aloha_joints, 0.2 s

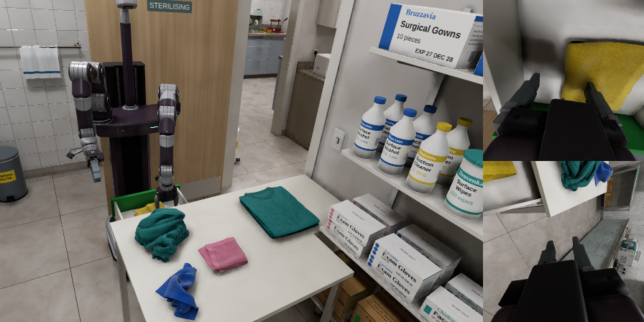R joints 24 14 50 117 -23 -50 -90, 440 -284 966, 76 0 -65, 65 -1 76, 36. L joints -22 68 31 61 0 20 21, 451 33 719, -1 0 -100, 0 -100 0, 90. Torso joints 766. Base. Camera 1806 -444 1815, -73 49 -48, 51 86 10
[-0.378, 1.191, 0.547, 1.063, 0.008, 0.347, 0.373, 0.96, 0.419, 0.237, 0.874, 2.038, -0.410, -0.873, -1.574, 0.38, 0.766, 0.000, 0.000, 0.000]

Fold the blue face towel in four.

[-0.376, 1.139, 0.556, 1.099, 0.007, 0.354, 0.365, 1.00, 0.419, 0.237, 0.874, 2.038, -0.410, -0.873, -1.574, 0.38, 0.766, 0.000, 0.000, 0.000]
